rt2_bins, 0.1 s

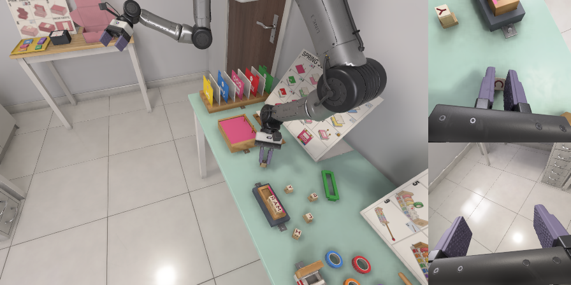R 446 -296 1081, 76 42 -50, 48 -88 -1, 94. L 92 393 815, 47 52 -72, 74 -67 0, 17. Base. Camera 487 732 1431, -32 -61 -73, -88 47 -1

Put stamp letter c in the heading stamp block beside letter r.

0 128 128 128 128 128 128 0 129 129 139 128 128 130 254 128 128 128
